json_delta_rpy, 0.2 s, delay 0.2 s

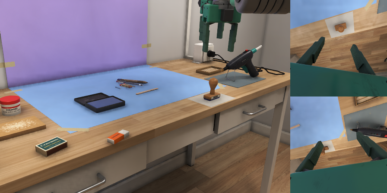R 468 -237 955, 0 0 -100, 0 -100 0, 104. L 314 -69 940, 1 -1 -100, -48 -88 0, 80. Camera -237 733 1092, 71 -63 -32, -66 -75 2

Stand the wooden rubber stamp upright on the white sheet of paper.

{}
